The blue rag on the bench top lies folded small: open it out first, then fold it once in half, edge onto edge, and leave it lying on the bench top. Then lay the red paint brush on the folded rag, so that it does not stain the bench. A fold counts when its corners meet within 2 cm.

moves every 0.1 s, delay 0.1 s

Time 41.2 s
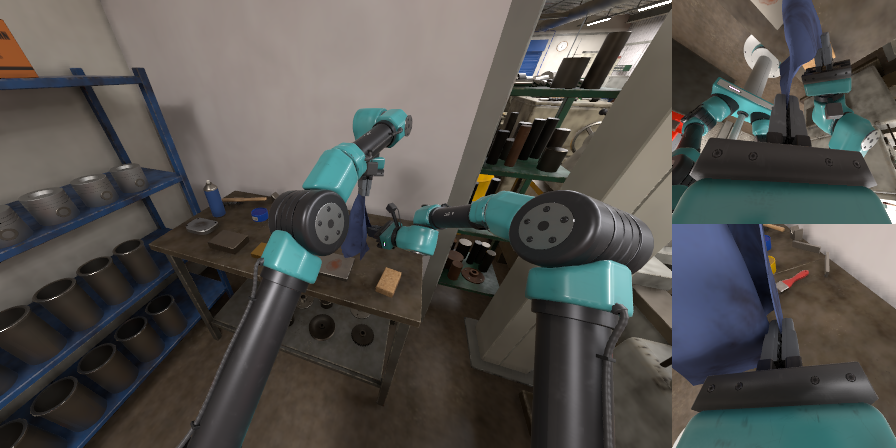C534 R532621415432529567566485574002 L524578405494598479597510523002

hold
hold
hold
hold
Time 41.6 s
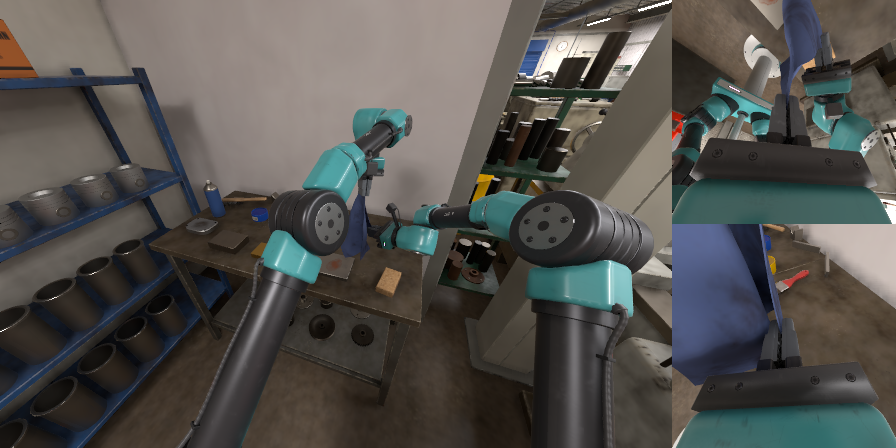C534 R532621415432529567566485574002 L524578405494598479597510523002

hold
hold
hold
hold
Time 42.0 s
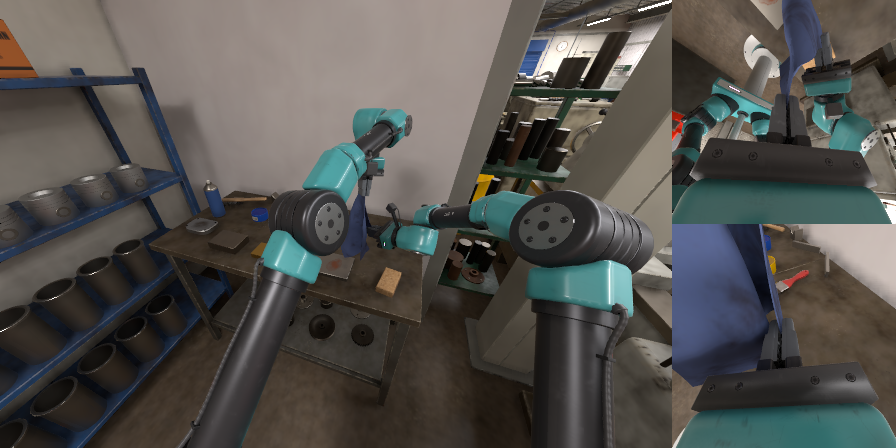C534 R532621415432529567566485574002 L524578405494598479597510523002

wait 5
R502499500500500499500 L500500500501501500500
R503499500 L500500500501502500500
R505498501499499498500 L500500501502504499500
R508497502499499497500 L499501502502506498500
R510495502499498495500 L499501503503508498500
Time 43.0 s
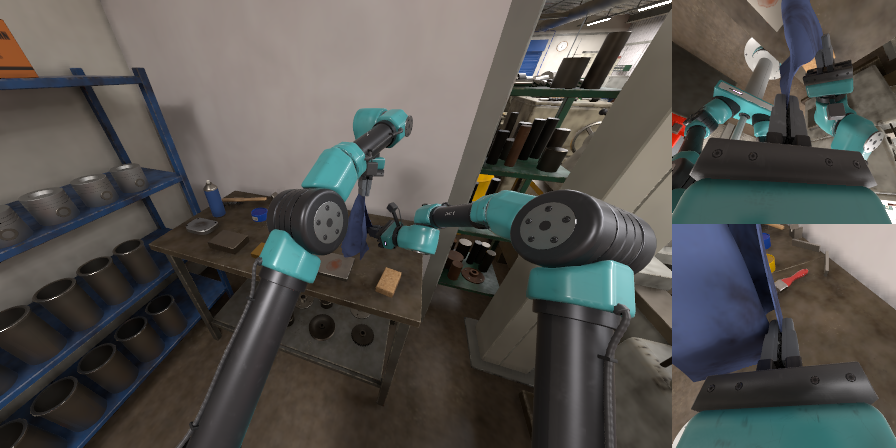C534 R534620415432531566565485574002 L524579405494598481598509519002

R513496503499498494500 L500502505505510498500
R516495505499497493500 L500503506506513498500
R519494506499497493500 L500503507507515497500
R519493507499497492500 L500504510507515497500
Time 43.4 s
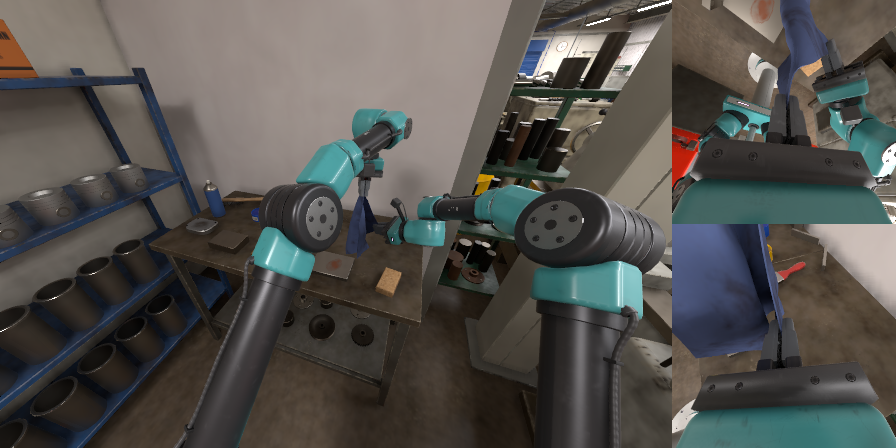C534 R540618416432537564561480577002 L524579407495599488600505504002

R519492507500497491500 L500503511508516497500
R519492508500498491500 L501503512508516498500
R519490508500498492500 L502501512508516498500
R518489508501498492500 L502502514508516498500
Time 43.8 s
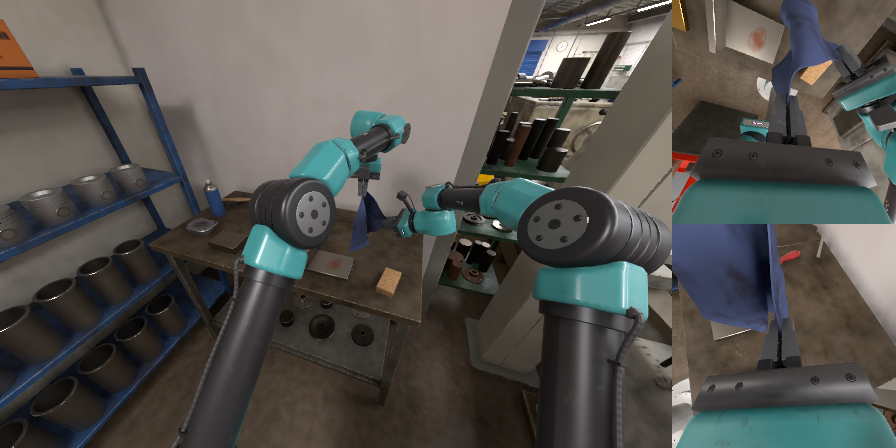C534 R548615419435546560555474579002 L524581412498600500598502481002

R518488508501498491500 L501501514509516499500
R518488509501498491500 L502501515509516499500
R517488509501498491500 L502502516509516499500
R516490509501498491500 L503504517509516500500
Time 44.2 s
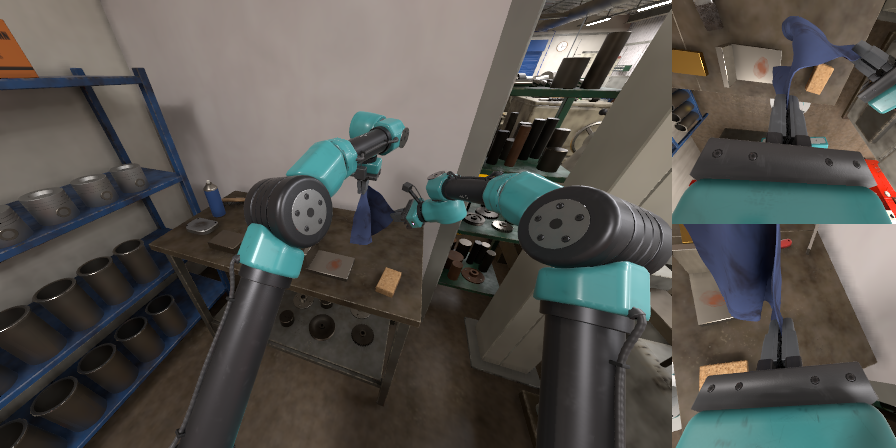C534 R556610423439554559548466581002 L525582418502599513591504458002

R516491509501498491500 L503505517509516500500
R516492510501499491500 L503507518509516501500
R515493510501499491500 L503508518509516501500
R514495510502499491500 L504509519509516501500
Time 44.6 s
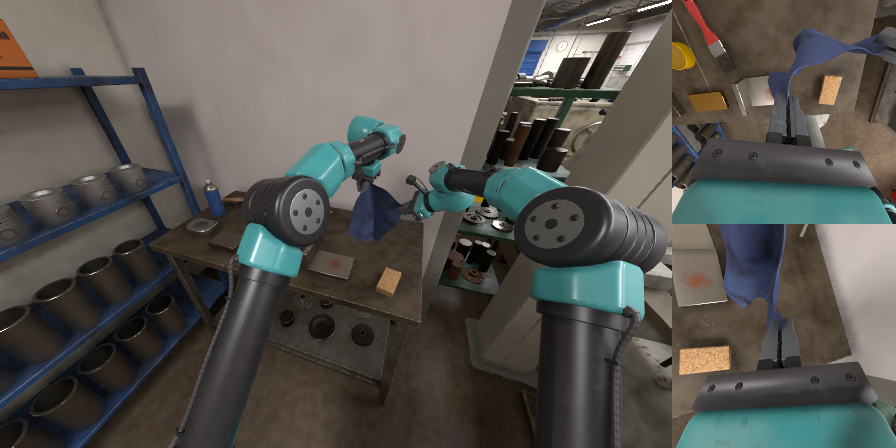C534 R564605427446561558541459582002 L526584425506597525578511438002

R513496511502499491500 L504510519509515501500
R513496512502500491500 L504511520510515502500
R513497514502500490500 L504512521510516503500
R513498516502500490500 L505514521510516503500
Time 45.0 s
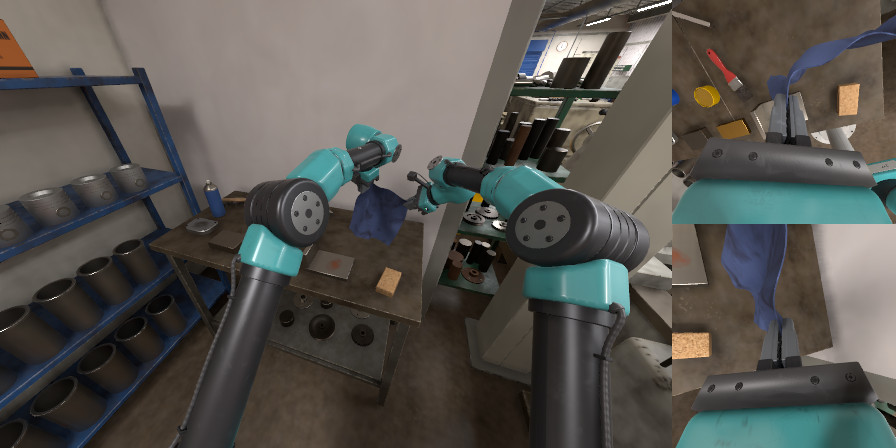C534 R570603432454566558534452581002 L528588434511593536561522424002

R513499517502500491500 L505514521510516503500
R512500517503500491500 L505514521510515503500
R511501518503501491500 L505515523510515503500
R511498519503501491500 L506513523510515504500
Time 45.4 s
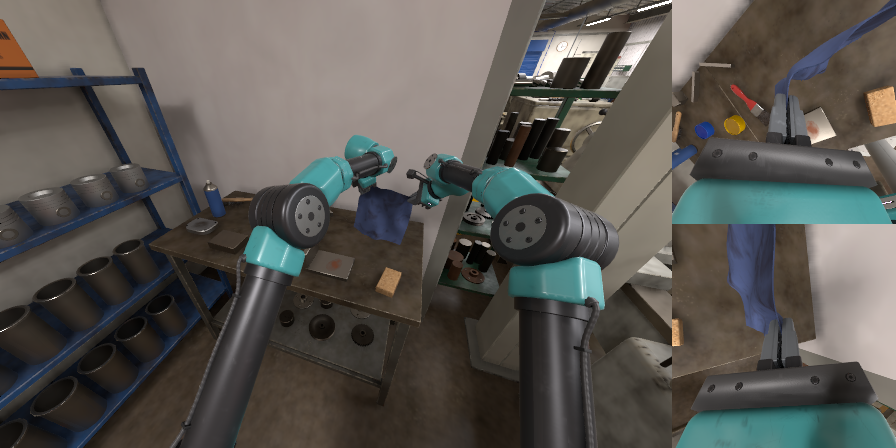C534 R576603439463571560526446580002 L530594443517587546540536416002

R511496519502501490500 L506509523510515505500
R510496519502502490500 L507509522510515505500
R509497519503502491500 L506508522510514505500
R509500518503502492500 L506508521510513505500
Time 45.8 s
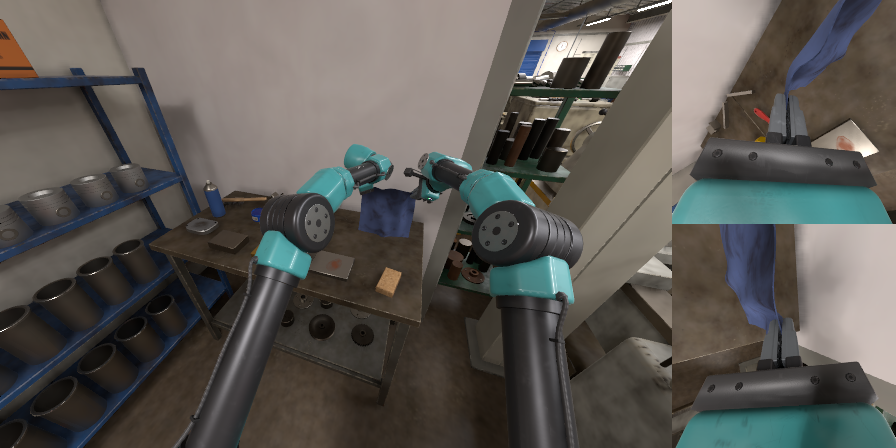C534 R580601447475573563519440578002 L533599453523581553517551415002

R508501517503502492500 L506508520509512505500
R506503514503501494500 L505506517508510504500
R505505512502501495500 L504506514507508504500
R505504510502501495500 L503503511505506503500
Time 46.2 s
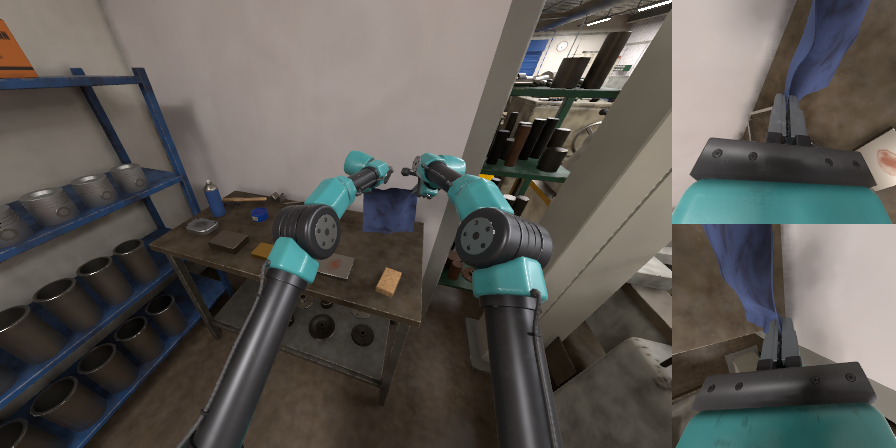C534 R584602454484573566514435575002 L536603462528576559498562422002

R503504508501501496500 L503503509504505502500
R502502505501501498500 L502503506503504501500
R501502503 L501501504502502501500
hold
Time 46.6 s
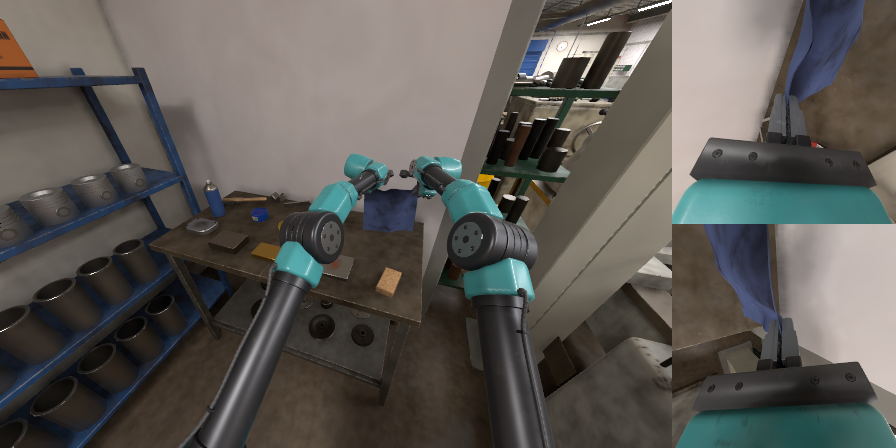C534 R585603458489573568511433573002 L537604466530573562490567426002

hold
hold
hold
hold
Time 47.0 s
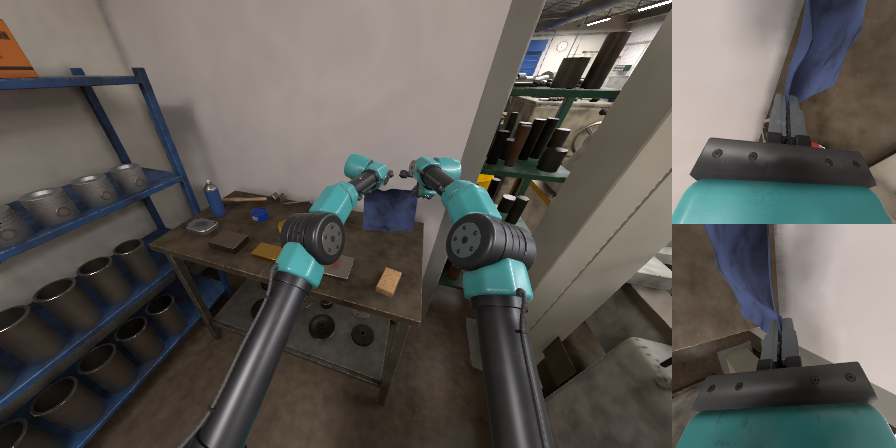C534 R585604458489573568511433573002 L537604466530572562489567427002

hold
hold
hold
hold
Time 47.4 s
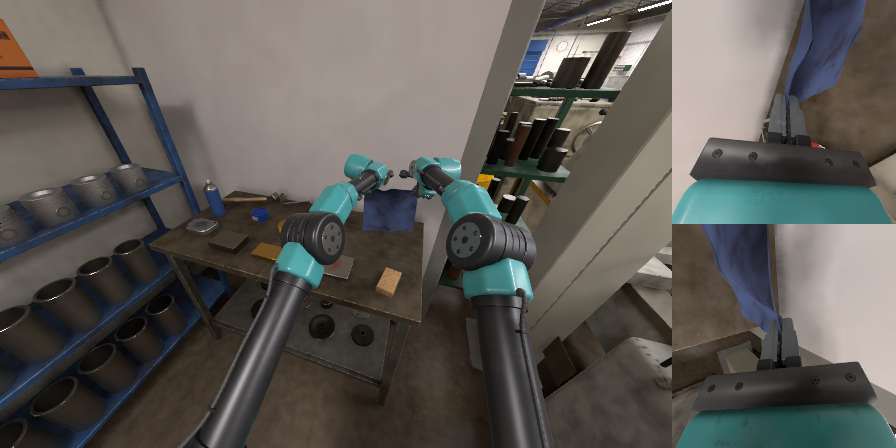C534 R585604458489573568511433573002 L537604466530572562489567427002

hold
hold
hold
hold
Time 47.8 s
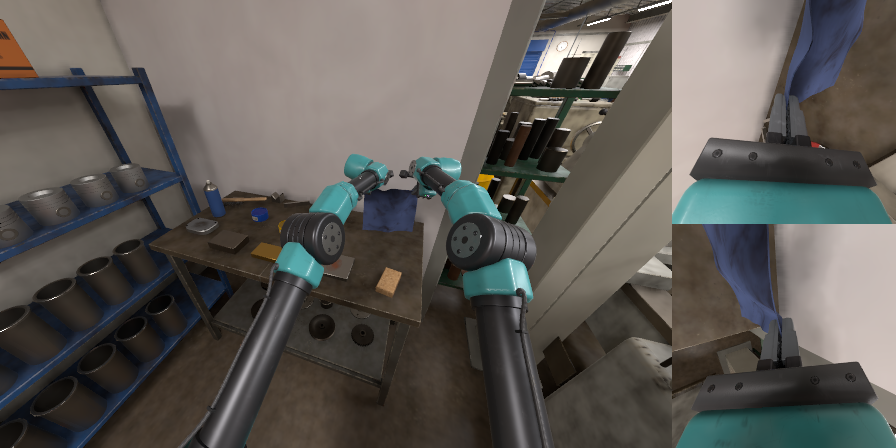C534 R585604458489573568511433573002 L537604466530572562489567427002

hold
R502503511506500499500 L501504510506501500500
R504506520512500498500 L502507519511501499500
R504511519513500498500 L502511519512500498500
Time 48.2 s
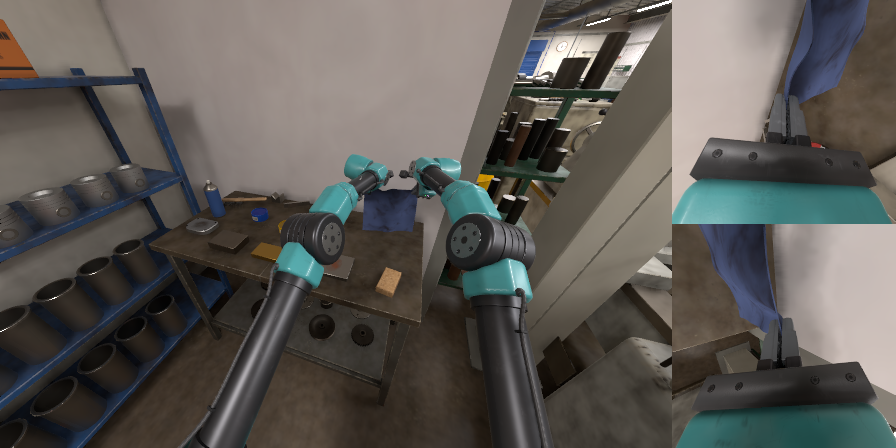C534 R586604460490570570511430571002 L538604468531570564489570429002

R502510511511500498500 L501510510511500498500
R500514496504500499500 L499514494504501500500
R498515480497500500500 L497515479497500501500
R497517470492500501500 L496518471492500501500
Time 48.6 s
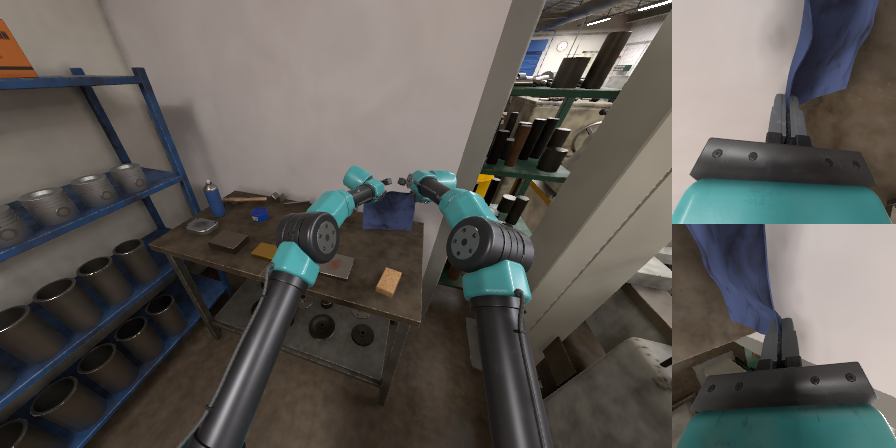C534 R587610464491560579509421561002 L538610471532561573490579439002

R495522468490500501500 L495522468490500501500
R495525466490500501500 L495525466490500501500
R495527467490500502500 L495527467490500501500
R496529467490500502500 L495530467490500502500
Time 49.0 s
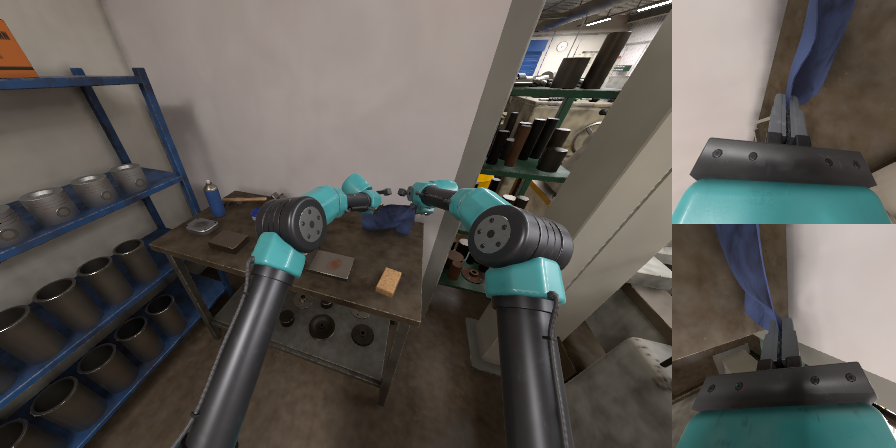C534 R585618450490570571510430570002 L536619458531570565489570430002

R496531467490500501500 L495531467490500502500
R496531468490500501500 L496531468490500501500
R495531469490500502500 L496531469490500501500
R496532469490500501500 L496533468490501502500
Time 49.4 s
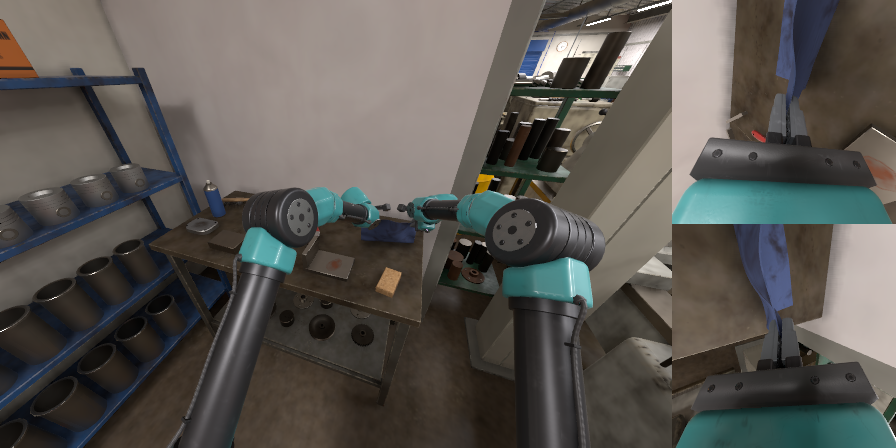C534 R582632436489579560512441580002 L533632444529579554488559420002

R496531469490500501500 L495531469490501502500
R496529473492500501500 L496528473492500501500
R496527476493500501500 L497526476494500501500
R497526477494500501500 L497526476494500501500
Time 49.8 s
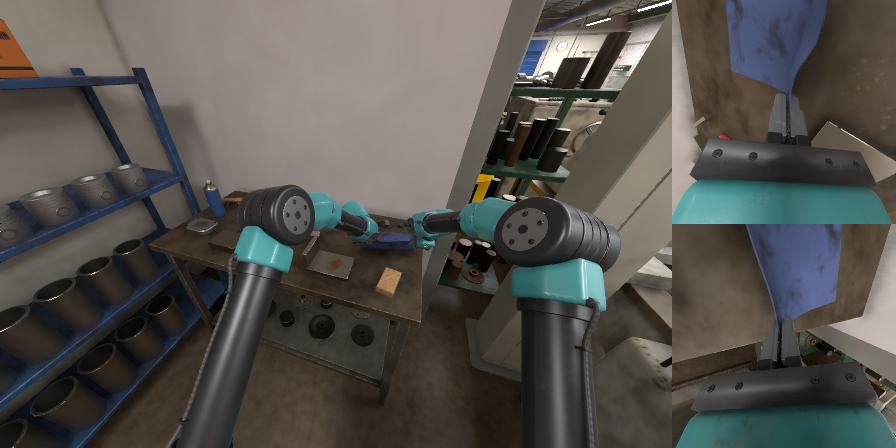C534 R581645423487586549513452587002 L531646431528586543486548413002

R497524478495500501500 L496525477494500501500
R498519481496500501500 L497520481496500501500
R498515484497500500500 L498515484498500500500
R498512486 L498511486498500500500
